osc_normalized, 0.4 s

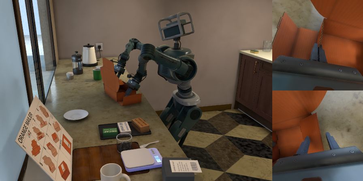R 480 -140 84, 46 18 -87, 29 -95 -5, 53. L 426 90 36, 60 18 -78, 28 -96 0, 2. Base. Camera 704 1746 692, -20 -92 -34, -98 21 0

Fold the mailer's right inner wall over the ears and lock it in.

[0.000, 0.053, -0.032, 0.342, 0.125, -0.001, 0.14, 0.000, 0.000, 0.000, 0.000, 0.000, 0.000, 1.00, 0.000, 0.000, 0.000]
